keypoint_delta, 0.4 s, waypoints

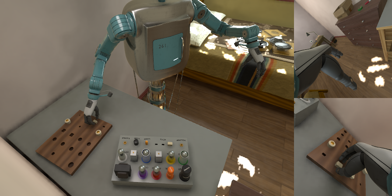R -331 772 618, 0 100 0, -47 0 -88, 27, tips 15 26 124, 24 68 126, 7 68 126. L 614 611 851, 0 100 0, -47 0 88, 96, tips 15 12 123, 21 -106 124, 4 -106 125. Base. Camera 816, -2 70 72, 100 3 0

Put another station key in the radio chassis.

R500504500503501503498501495t500499500i500500500m500500500 L500500500 B500500500
